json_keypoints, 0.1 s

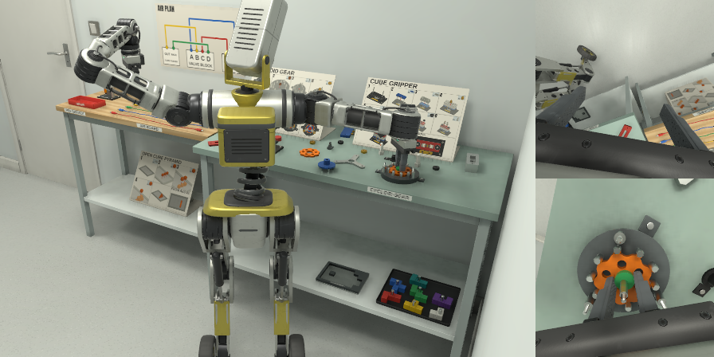R 160 -562 40, 0 0 -100, 98 18 0, 27. L 285 425 317, 0 0 -100, 91 41 0, 110. Base. Camera -1481 -48 778, 90 -1 -43, -1 -100 0
{"right": {"points": [159.8, -562.2, 160.0, 136.8, -566.3, 40.0, 183.0, -558.1, 40.0]}, "left": {"points": [284.9, 424.9, 437.2, 344.5, 451.9, 317.4, 226.1, 398.1, 316.9]}, "base": [0.0, 0.0, 0.000]}

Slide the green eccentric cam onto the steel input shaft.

{"right": {"points": [159.8, -562.2, 159.9, 131.9, -567.1, 39.9, 187.9, -557.1, 40.0]}, "left": {"points": [285.0, 424.9, 437.2, 344.5, 451.9, 317.4, 226.2, 398.1, 317.0]}, "base": [-0.1, 0.0, 0.000]}
